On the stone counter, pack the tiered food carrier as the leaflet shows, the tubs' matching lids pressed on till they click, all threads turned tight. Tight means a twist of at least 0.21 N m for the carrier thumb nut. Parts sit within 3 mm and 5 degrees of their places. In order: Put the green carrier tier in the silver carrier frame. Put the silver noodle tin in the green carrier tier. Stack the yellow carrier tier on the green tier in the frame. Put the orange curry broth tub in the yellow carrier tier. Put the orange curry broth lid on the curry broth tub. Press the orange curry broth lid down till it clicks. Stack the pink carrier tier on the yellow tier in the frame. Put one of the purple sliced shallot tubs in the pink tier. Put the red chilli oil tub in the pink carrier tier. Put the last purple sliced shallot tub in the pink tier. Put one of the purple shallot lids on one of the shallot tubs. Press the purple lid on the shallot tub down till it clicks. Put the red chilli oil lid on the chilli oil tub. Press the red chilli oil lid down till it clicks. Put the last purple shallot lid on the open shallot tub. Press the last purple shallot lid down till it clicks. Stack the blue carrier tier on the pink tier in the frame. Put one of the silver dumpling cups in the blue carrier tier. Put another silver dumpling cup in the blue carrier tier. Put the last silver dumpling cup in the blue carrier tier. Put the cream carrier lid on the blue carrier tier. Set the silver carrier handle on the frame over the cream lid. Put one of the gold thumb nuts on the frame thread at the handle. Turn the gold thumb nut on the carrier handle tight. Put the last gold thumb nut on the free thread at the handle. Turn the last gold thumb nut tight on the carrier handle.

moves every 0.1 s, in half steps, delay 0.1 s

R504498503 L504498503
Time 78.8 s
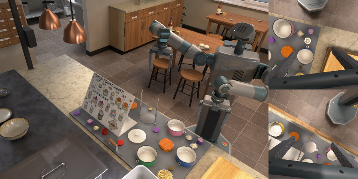C536 R555693572500600500592500461128e553645655 L617713458500600500592500462128e699665470

R504494503 L504494503
R504482503e499484496 L504482501e493486503
R504464501e499466496 L504464501e495468503
R504446501e499450496 L504446501e493452503
R504432501e501440496 L504432503e493442505
R504434503e501440496 L504434503e493442505
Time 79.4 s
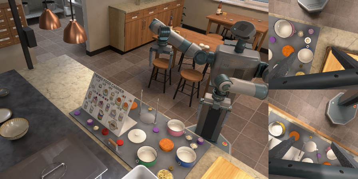C536 R555688572500600500592500462128e554640655 L617709458500600500592500462128e699660470

R502440502e499444496 L502440502e493444505
R502444500e499446496 L502444502e493446503
R502446500e497448495 L502446500e493448503
R504444501e499446496 L504444501e495448503
R504446503e498450498 L504448501e496450501
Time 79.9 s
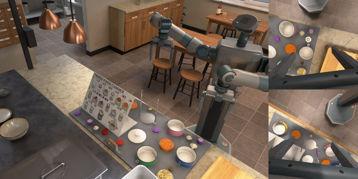C536 R555676572500600500592500462128e554628654 L617696458500600500592500462128e699648471

R504448503e496450497 L506448503e496452501
R504454503e494454497 L504456503e496454499
R504470501e494466497 L504468503e496468499
R504484501e494484497
hold
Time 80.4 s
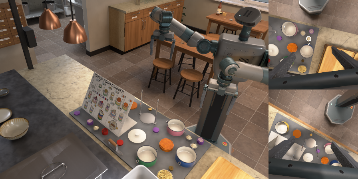C536 R555666572500600500592500461128e554619655 L617686458500600500592500462128e699638470

hold
hold
hold
hold
hold
B502495497
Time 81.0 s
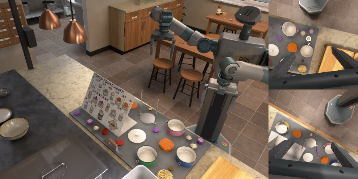C536 R555666572500600500592500462128e553618655 L617686458500600500592500462128e699638470

B505487492
B509477485
B512468480
B515460475
L495500503 B517453471
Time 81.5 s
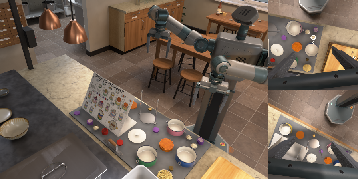C536 R546665578500600500591500458128e546618661 L603686462500600500591501458128e685638471

B519448467
B521443464
B522440462
B522438461
B522438461
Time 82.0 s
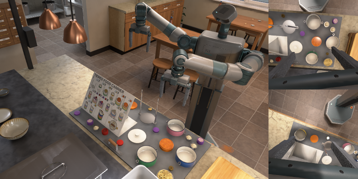C536 R514665599500600500585500447128e525618681 L557686477500600500585500447128e640638476

B522439461
B521441463
B519445465
B518450469
B516457472
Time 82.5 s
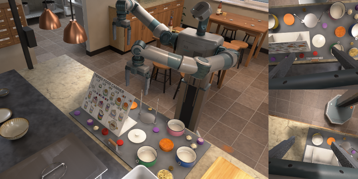C536 R482666628500600500577500436128e505618708 L508686501500600500577500436128e591638489

B514464477
B510472482
B507481488
B504490494
hold
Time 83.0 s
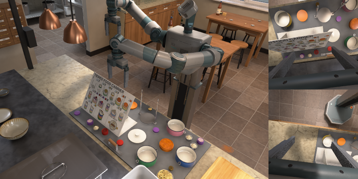C536 R466666646500600500572499430128e496618724 L482686518501600500572500431128e564638498

hold
hold
hold
hold
L511518481500498500500
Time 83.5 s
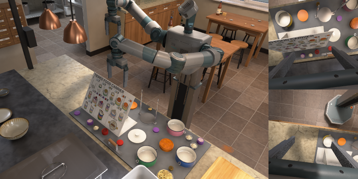C536 R467665646500600500572500430128e495618724 L482686518500600500572500430128e563638499

L527540454500494500500
L544564424500490500500
L552578409500488500500
L553586403500488500500
L553588403500488500478
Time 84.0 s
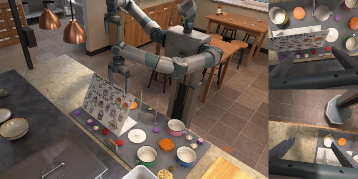C536 R466665647500600500572500430128e495618724 L486695509500600500575500434128e569643491

L551588404500488500500
L553590405500486500460
L553590403500486500461
L553590401500486500460
L553590403500488500465
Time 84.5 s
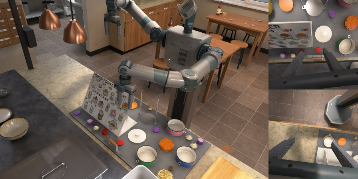C536 R466666647500600500572500430128e495618724 L496713489500600500581500441067e581655479

L551590403500488500491
L551592404500488502500
L551592404498486502500
L553594405498486500500
L550594408498486500500
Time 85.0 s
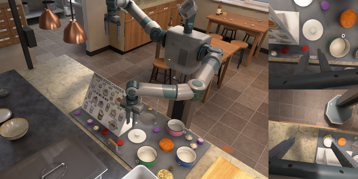C536 R466666647500600500572500430128e495618724 L506733469500600500586500448029e592665472

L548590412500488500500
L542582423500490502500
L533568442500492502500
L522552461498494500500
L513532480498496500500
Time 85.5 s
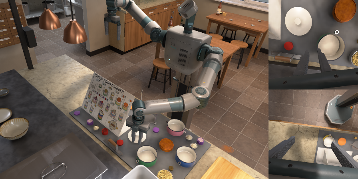C536 R466666647500600500572500430128e495618724 L515751451500600501590500456029e598674470

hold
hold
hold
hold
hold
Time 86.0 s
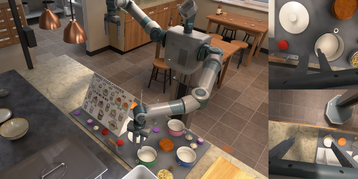C536 R466666647500600500572500430128e495618724 L516755449500600500590500457029e599677470

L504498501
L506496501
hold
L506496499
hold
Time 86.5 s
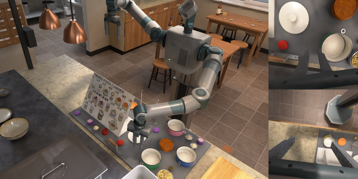C536 R466666647500600500572500430128e495618724 L517755449500600500590500457029e599676470

hold
hold
L518498489
L532498476
L539498469500498500500
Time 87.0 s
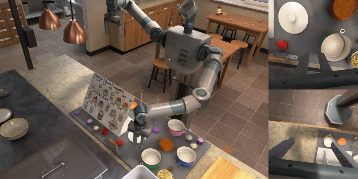C536 R466666647500600500572500430128e495618724 L518755448500600500590499457029e599676469

L534500473
L525500482
hold
hold
hold
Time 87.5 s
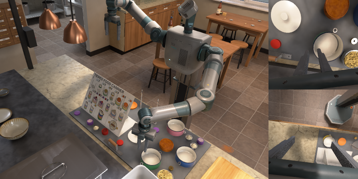C536 R466665647500600500572500430128e495618724 L523755443500600500591500458029e604676467

hold
hold
L504520501502500502500
L502542500
L502558500
L502558500
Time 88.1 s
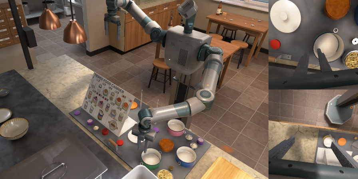C536 R466665647500600500572500430128e495618724 L523758443500600500591500458029e604678468

L502548500
L504538501
L502522500
hold
hold
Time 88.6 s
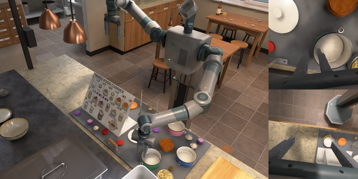C536 R466666647500600500572500430128e495618724 L523768443500600501591501458029e603683469

hold
L504498501500500500471
hold
hold
hold
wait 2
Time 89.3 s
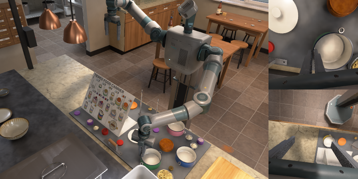C536 R466666647500600500572500430128e495618724 L523768443500600501591500458002e603683469

hold
hold
L501480504500490500500
L502462512500478498500
L501442533503454494500
L502434557505434491500
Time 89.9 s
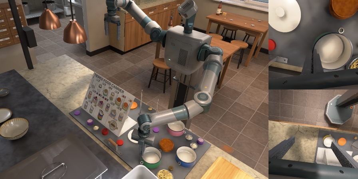C536 R466666647500600500572500430128e495618724 L523765444500600501594500465002e603682469

L500430579506418487500
L500432593506412485500
R504498501 L499432603507408481500
L500434605505408479500
L499434611504408476500
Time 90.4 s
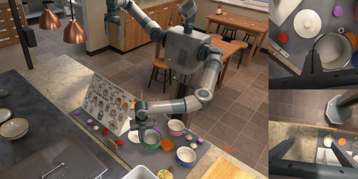C536 R466666647500600500572500430128e495618724 L522752461508599507597491522002e602677468

L501434611502408476500
L501430615500410476500
L503430614500410474500
L503430612498414473500
L505432604496420473500e461464516
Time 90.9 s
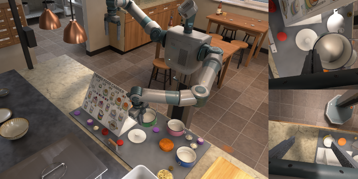C536 R466666647500600500572500430128e495618724 L522738484517597516561477576002e597672470

L510430593496432475500e474444510
L516428579495442479500
L524422566496456487500
L530420555495468493500
L538420546493480503500
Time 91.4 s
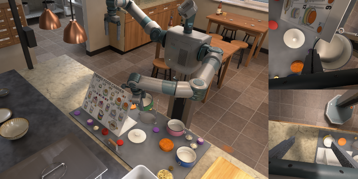C536 R466666647500600500572500430128e495618724 L524724501523595520519475595002e592663472

L542426545490490511500
L545446549482500524500
L546470555475510533500
L537492548473514532500
L527506534478512527500
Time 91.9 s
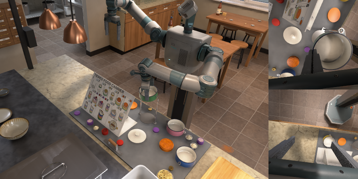C536 R466666647500600500572500430128e495618724 L532713511509599509519490598002e601654467

L513508518485508516500
hold
hold
hold
L504498501502500500500
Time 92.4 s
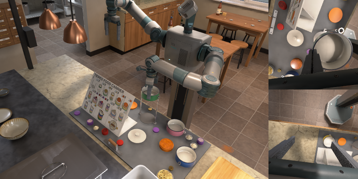C536 R466666647500600500572500430128e495618724 L534714515500600500524501597002e604653466

hold
L504504499
L502518498
L502532498502500500500
L502540500
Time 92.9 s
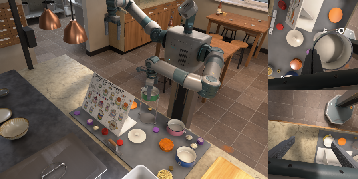C536 R466666647500600500572500430128e495618724 L534716515499600500523500597002e604654466

L504538501
L504532501
L504522501
hold
L504504501
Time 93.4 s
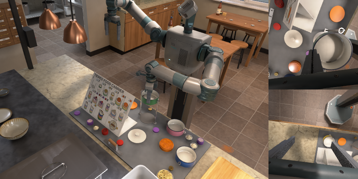C536 R466666647500600500572500430128e495618724 L534723515499600501524499597002e604659466

hold
hold
hold
L502526500
L502556500
L502586502
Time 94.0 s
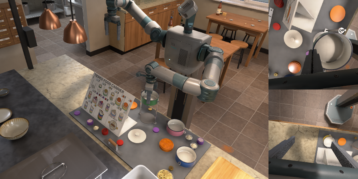C536 R466666647500600500572500430128e495618724 L534726515499600501523500597002e604659466

L502600500
L504606501e499560506
L504610501
L504610503
L504608503
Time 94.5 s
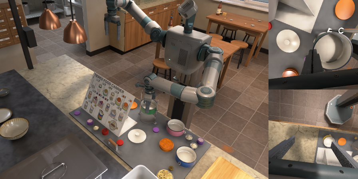C536 R466665647500600500572500430128e495618724 L533747515500600501523499597002e604671467

L502594502
L502576500
L502556500
L504538501
L504522501
